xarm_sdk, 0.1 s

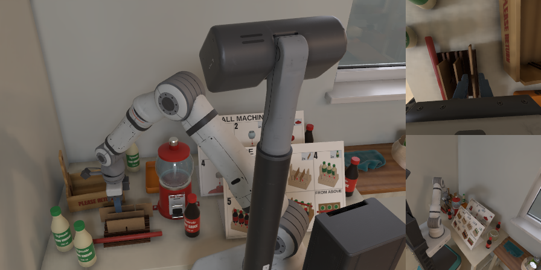R 496 335 72, 0 0 -100, 98 -22 0, 22. Base. Camera -440 413 943, 78 -32 -54, -37 -93 1
arm.set_servo_cartesian([496.1, 335.1, 72.0, -180.0, 0.1, 77.4])
arm.set_gripper_position(170)
base.move(0.0, 0.0, 0.0)

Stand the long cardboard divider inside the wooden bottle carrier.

arm.set_servo_cartesian([496.4, 335.8, 58.4, -180.0, 0.0, 77.4])
base.move(-0.2, 0.0, 0.0)
